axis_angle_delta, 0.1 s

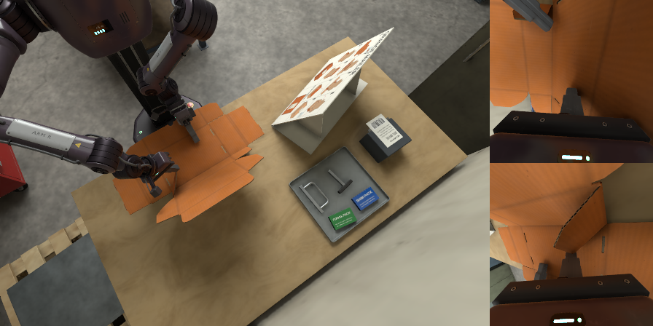R 544 -76 921, 0 48 -88, 0 -88 -48, 0. L 474 45 897, 82 0 -57, -57 0 -82, 0. Base. Camera 905 -22 1786, -26 18 -95, 55 84 1

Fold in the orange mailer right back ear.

right position: -0.8 1.0 -0.3; rotation: -1.00 0.00 0.00 9.2; gripper: 4.0
left position: 0.0 0.1 -0.3; rotation: -0.09 0.97 0.23 0.3
base: 0.0 0.0 0.0
